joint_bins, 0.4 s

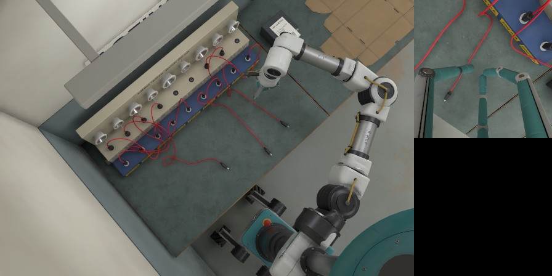R joints 108 78 -90 97 -88 95 -78, 516 -422 110, 5 1 -100, 13 -99 -1, 14, tips 0 -26 199, 6 4 200, -6 3 200. Torso joints 231. Base. Camera 381 68 1525, 12 -13 -98, -76 -64 0

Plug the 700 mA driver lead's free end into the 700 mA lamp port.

114 125 105 137 141 160 143 19 128 128 128 128 128 128 128 128 128 128 128 128 128
